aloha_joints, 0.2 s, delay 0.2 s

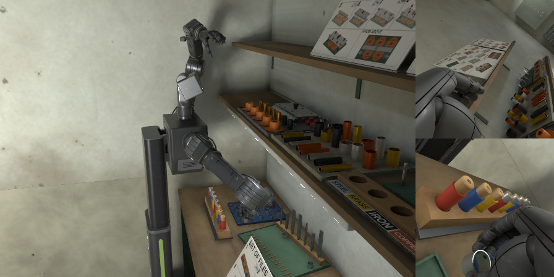R joints 54 64 -94 114 110 -48 -97, 302 -165 908, 5 18 -98, -53 84 13, 20, tips 12 20 105, 21 52 106, 5 54 105, -9 35 47, -18 35 43. L joints 157 21 -63 80 124 -65 25, 181 -84 1701, 30 -53 -80, -18 79 -59, 81, tips 13 10 103, 18 -89 104, 3 -90 105, -11 -90 102, -24 -88 86. Torso joints 850. Base. Camera -227 -1563 1816, 23 92 -32, 97 -25 -2
[2.734, 0.367, -1.091, 1.403, 2.171, -1.132, 0.429, 1.00, 0.013, 0.010, 0.103, 0.018, -0.089, 0.104, 0.003, -0.090, 0.105, -0.011, -0.090, 0.102, -0.024, -0.088, 0.086, 0.935, 1.122, -1.648, 1.988, 1.914, -0.830, -1.699, 0.25, 0.012, 0.020, 0.105, 0.021, 0.052, 0.106, 0.005, 0.054, 0.105, -0.009, 0.035, 0.047, -0.018, 0.035, 0.043, 0.850, 0.000, 0.000, 0.000]

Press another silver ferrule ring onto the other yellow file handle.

[2.734, 0.368, -1.091, 1.403, 2.170, -1.132, 0.429, 1.00, 0.013, 0.010, 0.103, 0.018, -0.089, 0.104, 0.003, -0.090, 0.105, -0.011, -0.090, 0.102, -0.024, -0.088, 0.086, 0.999, 0.907, -1.728, 2.248, 1.491, -0.870, -1.229, 0.07, 0.014, 0.031, 0.102, 0.020, 0.046, 0.104, 0.005, 0.050, 0.104, -0.009, 0.035, 0.047, -0.018, 0.035, 0.043, 0.850, 0.000, 0.000, 0.000]
